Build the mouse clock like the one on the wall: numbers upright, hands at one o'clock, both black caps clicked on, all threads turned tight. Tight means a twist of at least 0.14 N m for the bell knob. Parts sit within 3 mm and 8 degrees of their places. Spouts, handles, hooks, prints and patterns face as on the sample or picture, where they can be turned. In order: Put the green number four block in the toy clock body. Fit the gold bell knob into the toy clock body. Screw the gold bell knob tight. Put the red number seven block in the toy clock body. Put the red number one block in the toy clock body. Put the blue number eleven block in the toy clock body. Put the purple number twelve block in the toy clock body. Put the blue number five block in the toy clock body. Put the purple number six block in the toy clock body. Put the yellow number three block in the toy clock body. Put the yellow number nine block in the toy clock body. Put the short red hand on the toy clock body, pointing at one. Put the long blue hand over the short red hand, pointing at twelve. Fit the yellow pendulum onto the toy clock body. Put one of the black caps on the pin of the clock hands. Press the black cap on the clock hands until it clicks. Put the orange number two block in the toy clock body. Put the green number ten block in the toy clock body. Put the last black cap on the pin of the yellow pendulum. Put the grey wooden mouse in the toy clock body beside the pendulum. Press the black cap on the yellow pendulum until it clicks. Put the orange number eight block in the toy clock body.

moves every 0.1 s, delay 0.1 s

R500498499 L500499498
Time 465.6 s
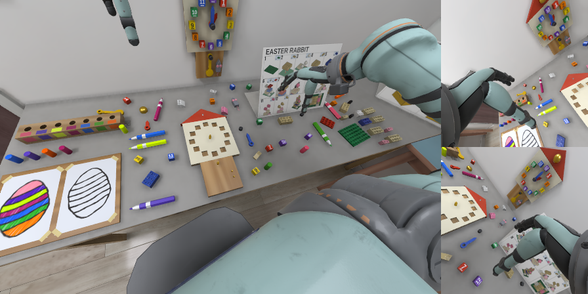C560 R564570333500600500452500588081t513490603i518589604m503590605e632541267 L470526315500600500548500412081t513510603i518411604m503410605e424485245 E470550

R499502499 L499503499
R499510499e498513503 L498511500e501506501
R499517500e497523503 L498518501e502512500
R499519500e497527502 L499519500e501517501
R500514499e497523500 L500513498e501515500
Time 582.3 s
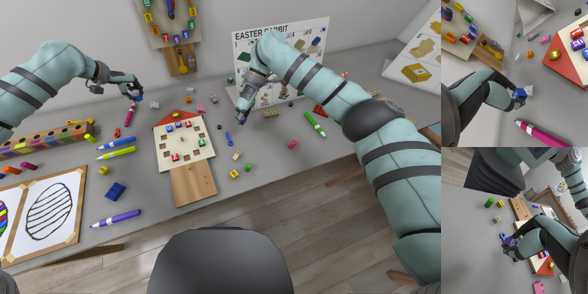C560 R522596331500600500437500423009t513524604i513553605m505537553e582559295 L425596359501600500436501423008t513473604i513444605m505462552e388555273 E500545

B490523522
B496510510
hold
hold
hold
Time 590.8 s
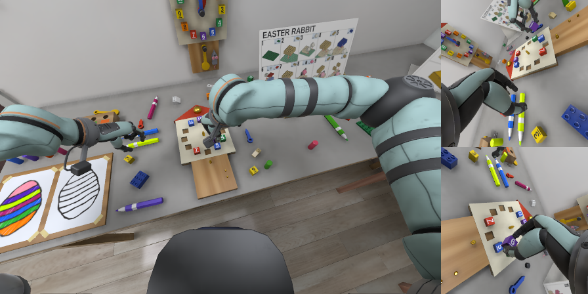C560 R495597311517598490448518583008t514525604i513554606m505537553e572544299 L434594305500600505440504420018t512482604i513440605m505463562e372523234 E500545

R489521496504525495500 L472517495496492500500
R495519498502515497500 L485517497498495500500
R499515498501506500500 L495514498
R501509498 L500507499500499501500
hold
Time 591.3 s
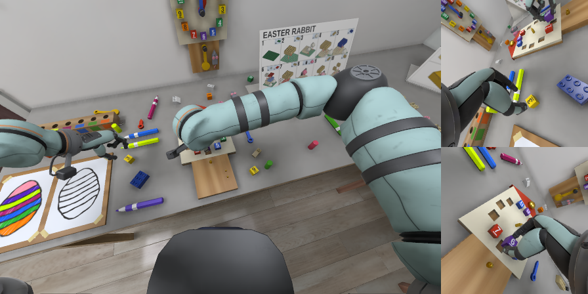C560 R491607310519597488477516596008t514525604i513554606m505537553e562545300 L424602303501600500449501414018t512482604i513440605m505463562e372522233 E500545

hold
Rt499509498
hold
R502499500 L502499499
L503499498
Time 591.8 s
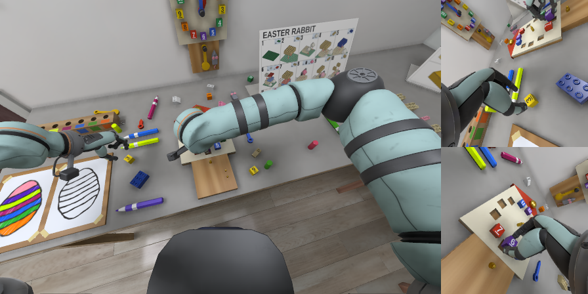C560 R491607310519597488477516596008t513525604i513554606m505537553e562545300 L424603303500600500450500414018t512482604i513440605m505463562e372522233 E500545

R502498499
hold
hold
hold
R501499498
R502498497502501499500
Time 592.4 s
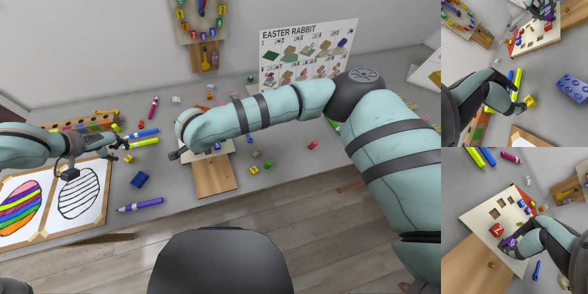C560 R491607310519597488477516596008t513525604i513554606m505537553e562545300 L424603303500600500450500414018t512482604i513440605m505463562e372522233 E500545

R502499497502502499500t502510497
R501501497501501500500
R501502498
R501502499
R500501500
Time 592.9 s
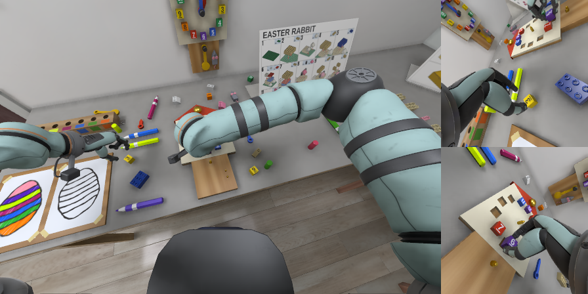C560 R492609309520597490478515597008t514525604i513554606m505537553e561545300 L424603303500600500449500414018t512482604i513440605m505463562e372522233 E500545

R499500501
R499500500501500502500
R500500499503500505500
R503500498505500507500
R504501497505500509500
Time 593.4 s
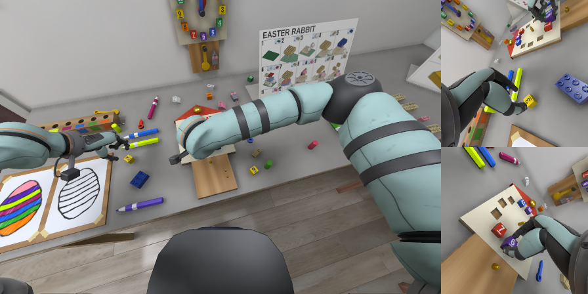C560 R491609310514599494478509597008t513524604i513553606m505537553e563547300 L424603303500600500449500414018t512482604i513440605m505463562e372523233 E500545

R504502497505500510500
R504502498505500509500
R503501498504500507500
R502499498
hold
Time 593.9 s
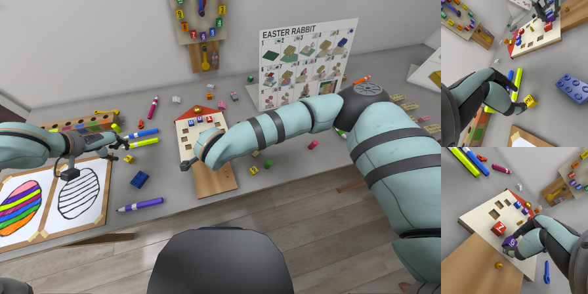C560 R492611309500600501477499597008t514525604i513553606m505537553e570552299 L424603303500600500449500414018t512482604i513440605m505463562e372522233 E500545

hold
Rt500508498i501492498
R501498499t500503499i500497499
Rt500499500i500501500 L501498499
Rt500499500i500501500
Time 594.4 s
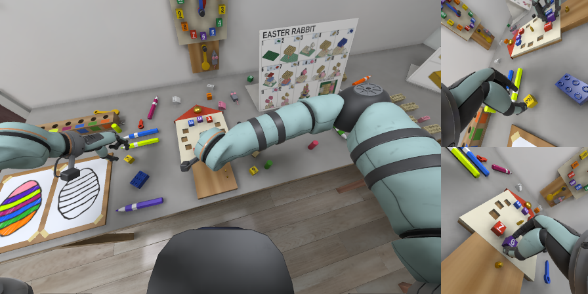C560 R492611309500600501477499597010t513524604i513555606m505537553e570552299 L424603303500600500449500414018t512482604i513440605m505463562e372522233 E500545

Rt500498500i500502500
Rt500498500i500502500
Rt500495500i500506500m500500501
Ri500505500m500499505
R501498499t500497500m500499506
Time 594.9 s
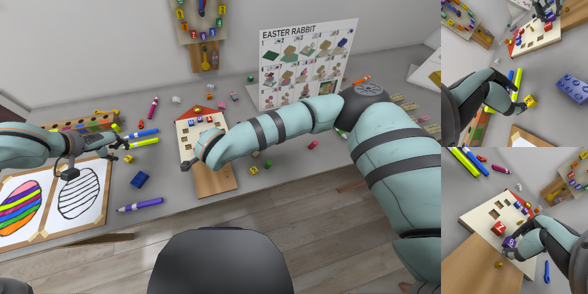C560 R492611309500600501477499597017t513519604i513560606m505537554e570552299 L424603303500600500449500414018t512482604i513440605m505463562e372522233 E500545

R501490499i500501499m500499506
R501479499m500500505
R504473497500491500500m500500502
R508470495500479500500m500500502
R515473493500472500500i500499500 L501498499
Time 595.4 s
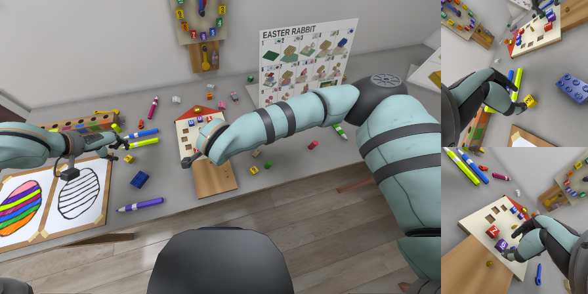C560 R494600308500600501462499593018t513518604i513561605m505536561e576546298 L424603303500600500449500414018t512482604i513440605m505463562e372522233 E500545

R521479491500468499500
R525485489500467499500m500501501
R526490488499467500500
R526494488499466500500
R526496488499466500500
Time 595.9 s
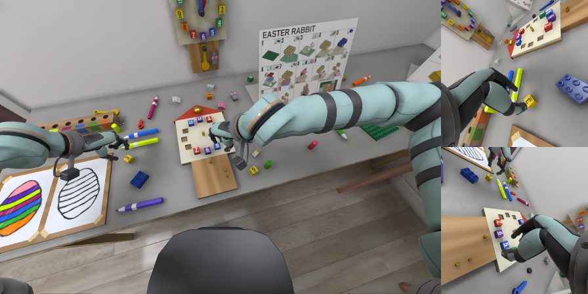C560 R506593303500600501415499553018t513518604i513560605m505537562e600543289 L424603303500600500449500414018t512482604i513440605m505463562e372522233 E500545

R526498488499467500500e530500480
R526499488499466499500e523502483
R527501488499466499500
R527502487498467500500
R527505487498467500500
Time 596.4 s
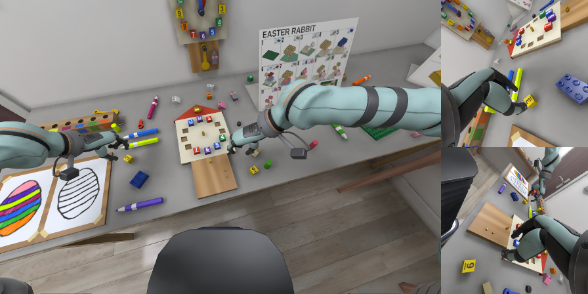C560 R520593296500600501400500493018t513518604i513560605m505537563e613544279 L424602303500600500449500414018t512482604i513440605m505463562e372522233 E500545

R526508487499468499500
R522511489499472499500
R517515492499476500500
R510516495499484500500
R504514497499492499500
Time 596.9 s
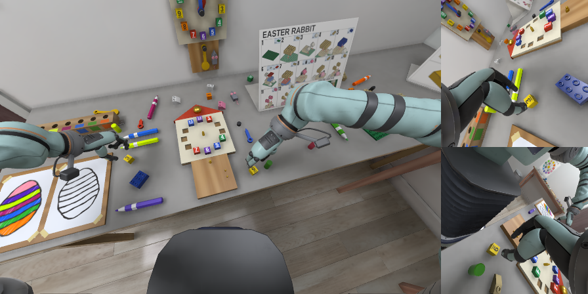C560 R530600292499600500414499448018t513518604i513560605m505537563e615549277 L424602303500600500449500414018t512482604i513440605m505463562e372522233 E500545

R501508498500497499500
hold
hold
R501499499 L501506499499500500500
L501513499
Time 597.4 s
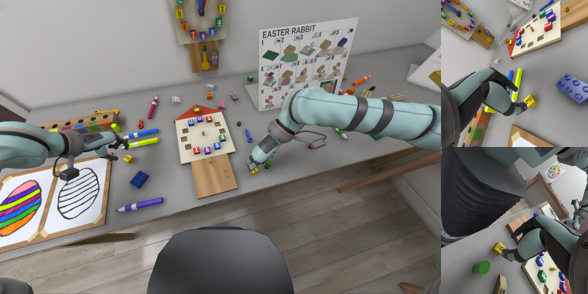C560 R530602291500600500416500446018t513518604i513560605m505537563e614551277 L424604303500600500449500414018t512482604i513440605m505463562e371524234 E500545

L500517499
L500517499
L501514499
L501509499t501498500i500501500
L500505498t501496500i500504500
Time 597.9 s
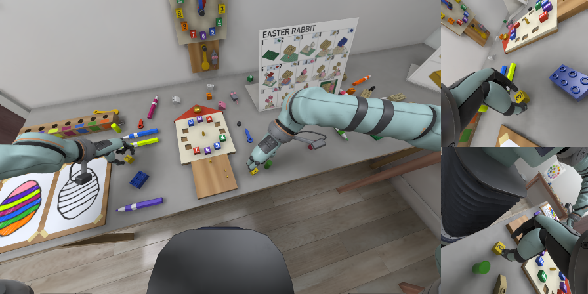C560 R530602291500600500416500446018t513518604i513560605m505537563e614551277 L424612303500600499450500414018t512482604i513440605m505463562e370531236 E500545

L500503498
Lt500496500
Lt500497500i500503500
Lt500497500i500503500
Lt500497500i500503500
Lt500499500i500502500
Lt500498499i500503499
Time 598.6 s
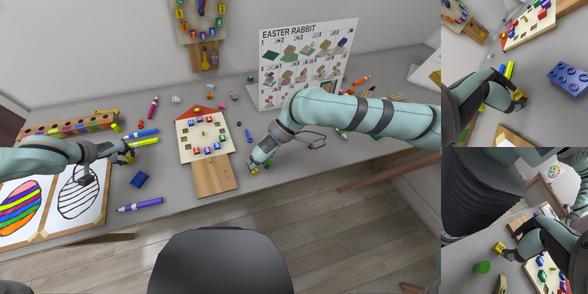C560 R530602291500600500416500446018t513518604i513560605m505537563e614551277 L424613303500600499449500414010t513477604i513445605m505463562e370532236 E500545

L501497499t500494498i501507498m500500498
R500499499 L501488499t500492498i501508498m500500497
L501477499500501500500t500491498
R501499499500499500500 L505465501501503500500m500500497
L513458503502506499500t501492498i501508498
L527464507502509499500m500500497
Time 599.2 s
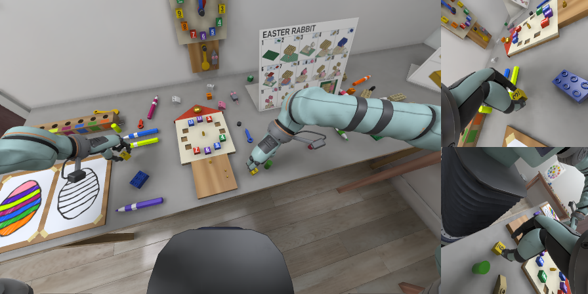C560 R530602291500600500416500445018t513518604i513560605m505537563e614551277 L425602304500600500447501415008t513475604i513446605m505463558e372523233 E500545

L540474513503511499500
L547485516503512498500
L549492517504512498500m500500498
R500498499 L550496517504513498500
L550498515504514498500
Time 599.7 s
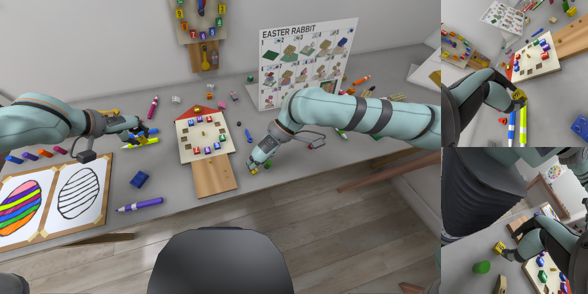C560 R530602291500600500416500445018t513518604i513560605m505537563e614551277 L449592312503600505430506429008t513475604i513446605m506463555e373545252 E500545

L550499515505514499500m500500498e524532545
L549498516505514499500
L549498515505514499500
L549499515505513499500
L549500516505513499500
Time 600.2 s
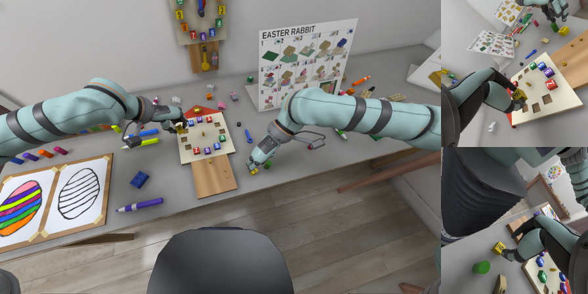C560 R530603291500600500416500445018t513518604i513560605m505537563e614551277 L476593321507599512414512451008t513475604i513446605m506463553e389559275 E500545

L549502516505513500500
L548508516505512500500
L544515515505510500500
L531523510504508499500
L517527505503506499500
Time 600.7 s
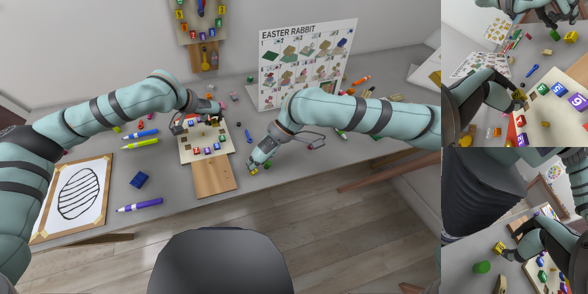C560 R530603291500600500416500445018t513518604i513560605m505537563e614551277 L502598329510598517405515473008t513475604i513446605m506463553e409568288 E500545

L505524502502503500500
L500516500501501500500
L499507499
hold
hold
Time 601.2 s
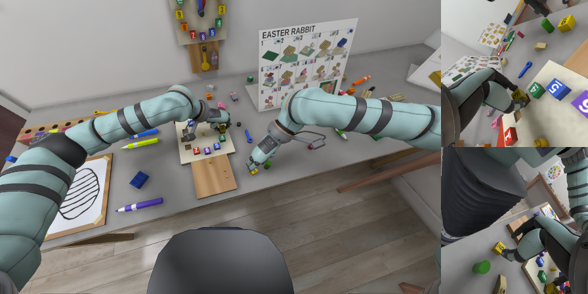C560 R530603291500600500416500445018t513518604i513560605m505537563e614551277 L505608330511598519404515478008t513475604i513446605m506463553e411573287 E500545

hold
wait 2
R499499499 L498498499
R498499499
hold
hold
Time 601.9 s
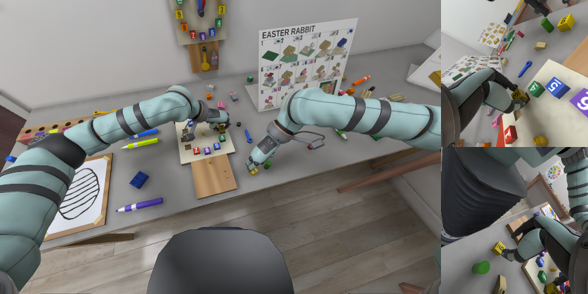C560 R530603291500600500416500445018t513518604i513560605m505537563e614551277 L504607330511598519404515477008t513475604i513446605m506463553e411573287 E500545

hold
R500506499
R499513499
R499516499
R499516499
R499514499
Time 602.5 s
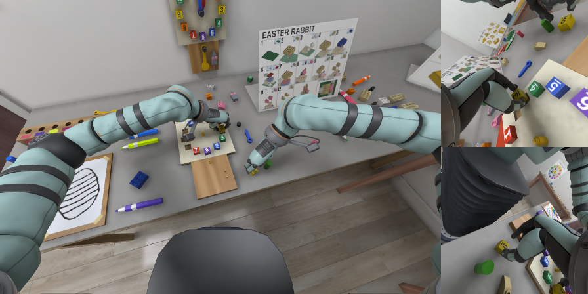C560 R529609291500600500416500445018t513518604i513560605m505537563e613555277 L504607330511598519404515477008t513475604i513446605m506463553e411573287 E500545

R499510499t500502500i500499500
R500506499t500504500i500496500
R500502499
Rt500504500
Rt500503500i500497500
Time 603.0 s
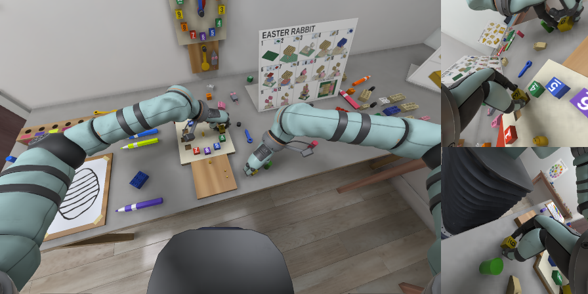C560 R529613291500600500416500445013t513522604i513557605m505537563e613558277 L504607330511598519404515477008t513475604i513446605m506463553e411573287 E500545

Rt499503500i499497500
R500499499t499503500i499496500
Rt500499500i500501500
Rt501503499i501496499m500500499
R499497499t501508498i501492498m500500497
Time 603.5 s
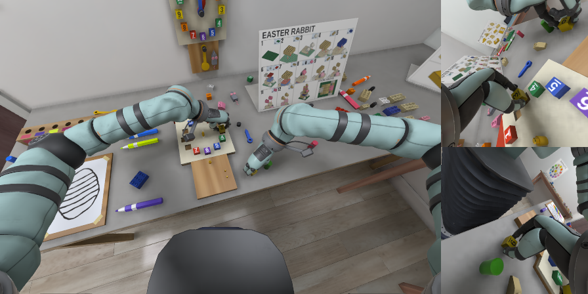C560 R529614291500600500416500445010t513524604i513555605m505537562e613558277 L504607330511598519404515477008t513475604i513446605m506463553e411573287 E500545

R499491499t501509498
R500483499i501492498m500500497
R501473499t500509498m500500497
R502466502i501491498
R508468509500501500500m500500497
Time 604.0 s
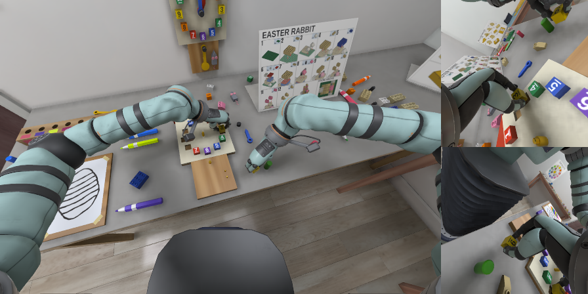C560 R530603292500600500416500445008t513525604i513554605m505537558e614551277 L504607330511598519404515477008t513475604i513446605m506463553e411573287 E500545

R515475516
R517486519
R516495518m500500498
R512499513
R507499508501500499500
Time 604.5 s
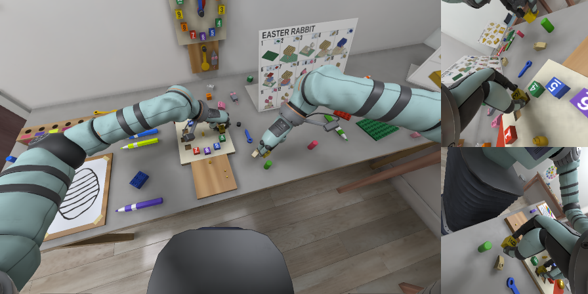C560 R538596301500600500416499446008t513525604i513554605m505537555e616547275 L504607330511598519404515477008t513475604i513446605m506463553e411573287 E500545

R503499503m500501498
hold
hold
hold
L500499500500499499500
L500499501500499497500
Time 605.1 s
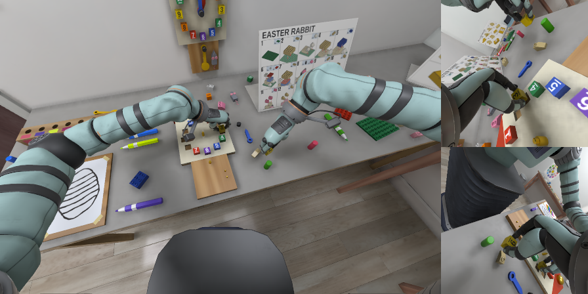C560 R539597302500600501416501446009t513525604i513554605m505538553e616547275 L504608331512598519404516477008t513475604i513446605m506463553e411573286 E500545

L499499500
L499501499
L500502499
L500502499
L499502498
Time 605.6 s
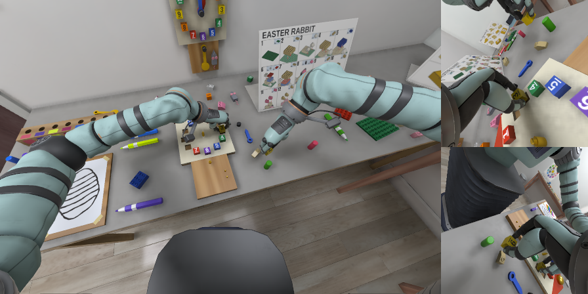C560 R539597302500600501416501446009t513525604i513554605m505538553e616547275 L504609331514597519404518477008t513475604i513446605m506463553e411574286 E500545

L498500497
L499499497499499501500
L500499499496500502500
L501500501492500504500
L501501502490500506500
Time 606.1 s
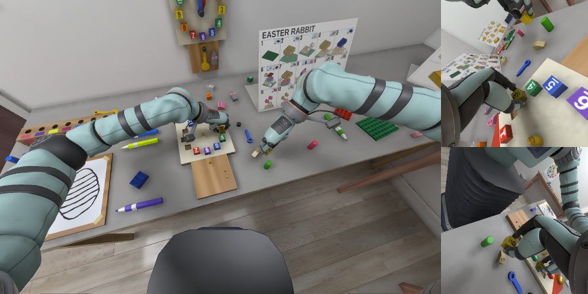C560 R539597302500600501416501446009t513525604i513554605m505538553e616547275 L504610331510599513404513475008t513475604i513446605m506463553e412573287 E500545

L501502502491500506500
L501501502492500505500
L501499501494500503500
hold
hold
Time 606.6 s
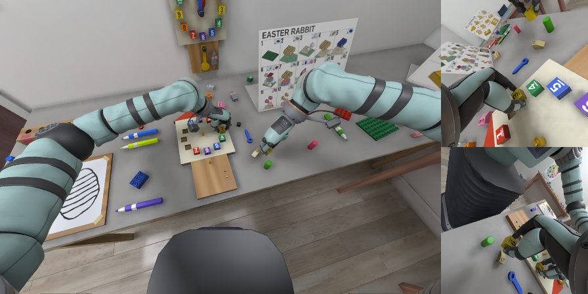C560 R539597302500600501416501446009t513525604i513554605m505538553e616547275 L504611331503600500403503474008t513475604i513446605m506463553e417569291 E500545

hold
Lt501496499i501504499
L499498499t500501500i500501500
Li500499500
Lt500501500i500498500
L500498499500500501500t500502500i500498500
Lt500503500i500497500
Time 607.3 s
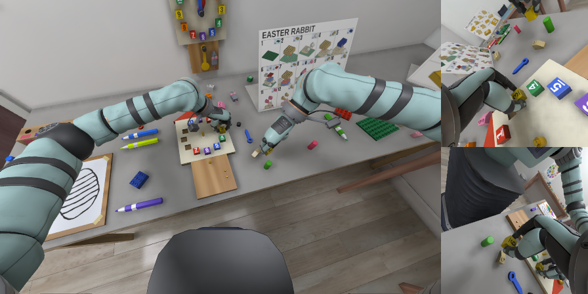C560 R539597302500600501416501446009t513525604i513554605m505538553e616547275 L504611331502600500403502474011t513477604i513444605m506463553e417569291 E500545

L500498499500500500500t500503500i500497500m500500501
Lt500503500m500501504
R495495500 L499492499i500498500m500501506
R488491502501501501500 L499482499m500501506
R476489506501503502500 L493471499t500501500m500500505
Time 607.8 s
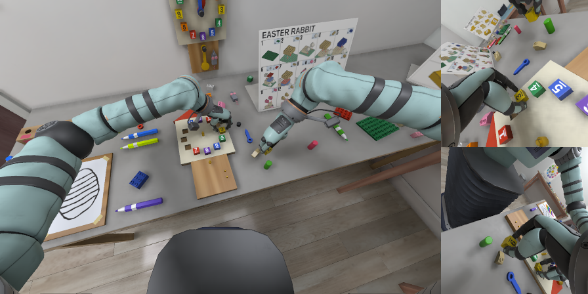C560 R536595303500600501415500447009t513525604i513554605m505538553e615547277 L504607331502600500403502474016t513481604i513440605m506464559e417567292 E500545

R464491509501504503500 L484462499m500499503
R455494511502505503500e472504523 L470466498m500499502
R451497512502506504500e469505523 L456476498
R449498512502507505500 L447487499
R449498512503507505500 L445494499500500501500
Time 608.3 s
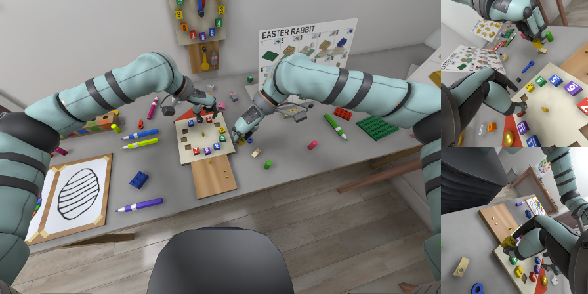C560 R513593309494600503411496455009t513525604i513554605m505538553e600549288 L486593331502600500403502474017t513481604i513440605m506463562e402558286 E500545

R450498512503507505500 L445497499
R451498513502507506500 L445499498
R451500513502507506500 L445499498
R451502512502507505500 L445499499499500501500
R452507512502507505500 L445500499
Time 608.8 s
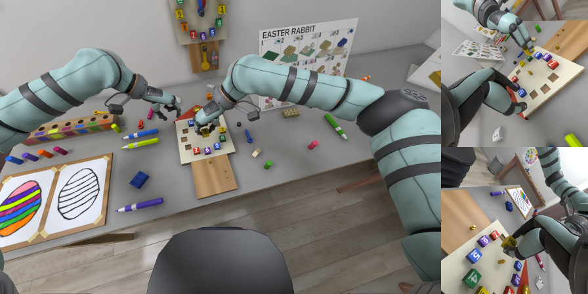C560 R486593317486599507406489467009t513525604i513554605m505538553e580553296 L456593331502600500403502474017t513481604i513440605m506463562e386554272 E500545

R456513511502506505500e462512505 L447500499
R467520508502505504500e471515502 L453501499500500501500
R481525505502504503500e483519498 L461503499
R492524502502503503500e492519497 L472505499
R499517500 L483506499500500501500
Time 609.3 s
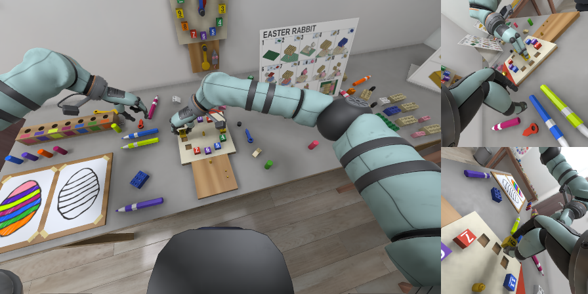C560 R470604322481598511405484474009t513525604i513554605m505538553e567560297 L432594332501600500403501474017t513481604i513440605m506463562e378552262 E500545

R501510499 L493505498
R501503499500500500500 L498501499
L500499499
hold
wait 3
R502498499 L503498499
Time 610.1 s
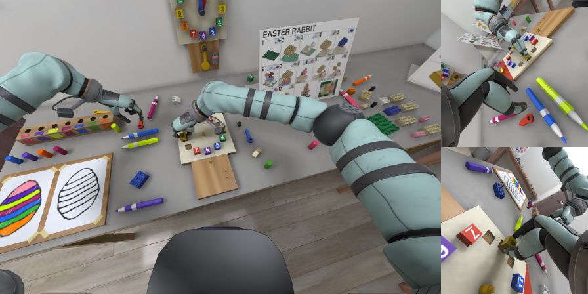C560 R470607322480597511405484474009t513525604i513554605m505538553e567562297 L430596331500600500403500474017t513481604i513440605m506463562e378552261 E500545

R503498499
hold
hold
hold
R500498499500500501500t502508498
R501499500499499502500
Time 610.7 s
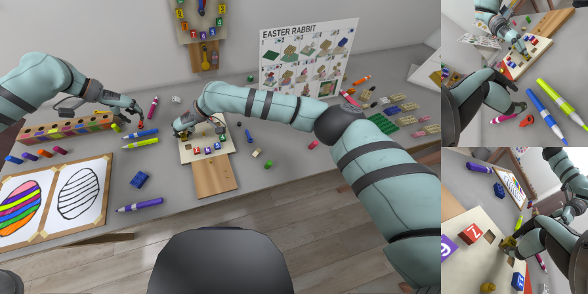C560 R470607322480597511405483474009t513525604i513554605m505538553e567563297 L430596331500600500403500474017t513481604i513440605m506463562e378552261 E500545

R501500500
R501501499
R501502499
R501502499
R502501498
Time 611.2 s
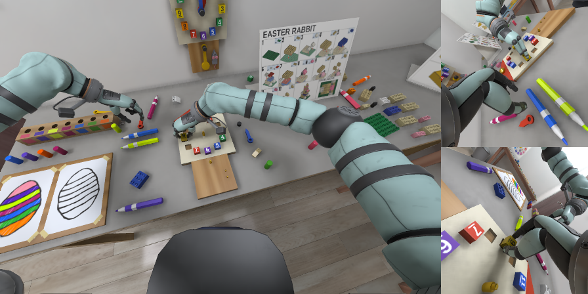C560 R470609322479597510405482474009t514525604i513554605m505538553e567564296 L430596331500600500403500474017t513481604i513440605m506463562e378552261 E500545

R503500497
R503499498499500498500
R501500499497500495500
R499500500495500492500
R498501501494501491500
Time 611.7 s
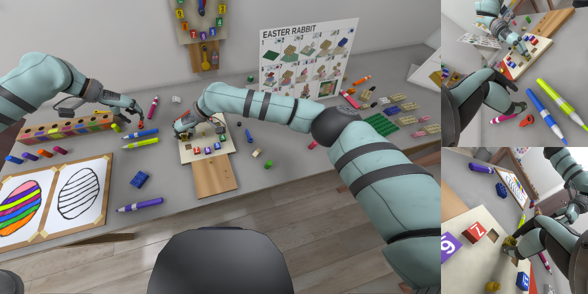C560 R471610322485599505404487474008t514525604i513554605m505538553e564562297 L430596332500600500403500474017t513481604i513440605m506463562e378552261 E500545

R498501501495501491500t500508498
R498501501495500492500
R499500500497500494500
R500499499499500497500
R501499499
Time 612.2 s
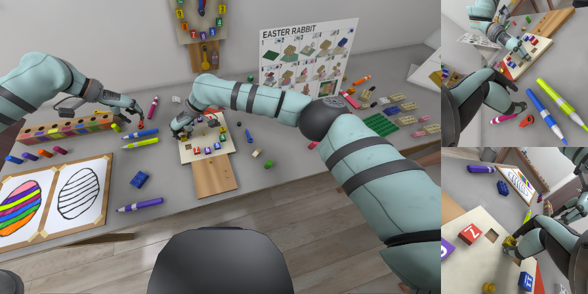C560 R470610322498600498403497475009t513525604i513554605m505538553e557559298 L430596332500600500403500474017t513481604i513440605m506463562e378552261 E500545

hold
Rt500507498
Rt500503499i501496499
R501498499t500499500i500501500
hold
Rt500498500i500501500
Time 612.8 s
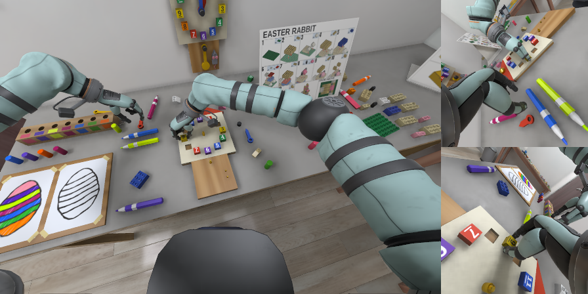C560 R470610322498600498403497475010t513524604i513556606m505538553e557559298 L430596331500600500403500474017t513481604i513440605m506463562e378552261 E500545

Rt500498500i500502500
Rt500497500i500503500
Rt500496500i500504500m500499504
Rt500496500m500500505 Li500499500
Rm500500505 Lt499505501i499494501
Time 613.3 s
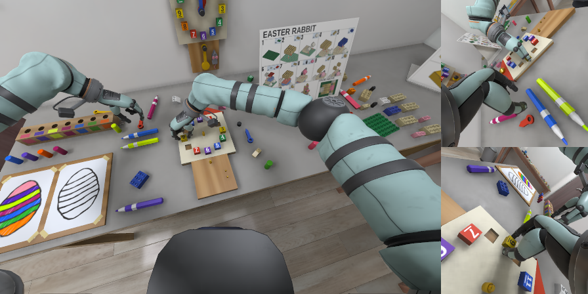C560 R470610322498600498403497475016t513520604i513559606m505537555e557559298 L430596331500600500403500474017t513481604i513440605m506463562e378552261 E500545

Rm500500505 Lt499514502i499484501
Rm500500502 Lt500523500i500477499
Rm500500502 Lt501524498i501479497
Rm500500502 Li501487497
hold
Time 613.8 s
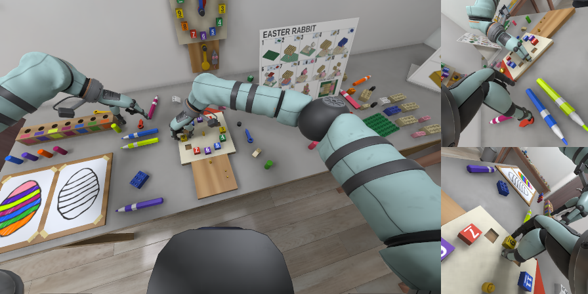C560 R470610322498600498403497475018t513518604i513561606m505537560e557559298 L430596331500600500403500474053t513505604i513415605m506463562e378552261 E500545

hold
Rm500500501 Li500499500
hold
Rm500499501
R501498499 Lt500497501i500503501
R501491499 L498498504500501500500t500491499i500511497
R501481499 L493498511t500487495i500517490
R507470499 L488500519500503501500t500486488i500515487
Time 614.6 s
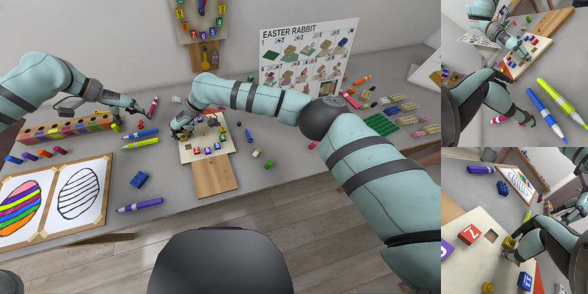C560 R470608322498600498403497475018t513518604i513561606m505536562e557557298 L429596333501600500403501475050t513504604i513420603m506463562e379553263 E500545

R515461499501500500500 L483503526500504501500t499488488i500511490
R528467499501500499500e526479502 L486509522501504501500t500489491i501510496
R542480499e537485499 L492517513501503501500t500489496i501510499
R545491498500500499500e539495496 L497518505t501492499i501505500
R540499498500500499500 L500513501t500496500i500505500
